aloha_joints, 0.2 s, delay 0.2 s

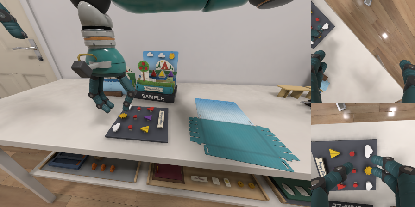R joints 92 26 -73 83 83 -88 5, 468 21 95, 0 -2 -100, 36 93 -2, 32, tips 0 -27 146, 12 22 147, -12 22 147. L joints 98 71 -65 107 105 -98 -6, 436 221 272, 0 0 -100, -42 91 0, 126, tips 0 75 145, 12 -74 147, -12 -74 147. Torso joints 472. Base. Head -15 30. Camera 195 -23 249, 84 -22 -50, -26 -97 0
[1.705, 1.246, -1.128, 1.873, 1.830, -1.713, -0.097, 1.00, 0.000, 0.075, 0.145, 0.012, -0.074, 0.147, -0.012, -0.074, 0.147, 1.600, 0.460, -1.281, 1.440, 1.457, -1.543, 0.092, 0.25, 0.000, -0.027, 0.146, 0.012, 0.022, 0.147, -0.012, 0.022, 0.147, 0.472, 0.000, 0.000, 0.000, -0.258, 0.522]

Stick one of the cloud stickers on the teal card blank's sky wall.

[1.703, 1.248, -1.128, 1.871, 1.829, -1.712, -0.100, 1.00, 0.000, 0.075, 0.145, 0.012, -0.074, 0.147, -0.012, -0.074, 0.147, 1.593, 0.427, -1.286, 1.398, 1.441, -1.525, 0.095, 0.11, 0.000, -0.018, 0.144, 0.012, 0.017, 0.145, -0.012, 0.017, 0.145, 0.472, 0.000, 0.000, 0.000, -0.258, 0.522]
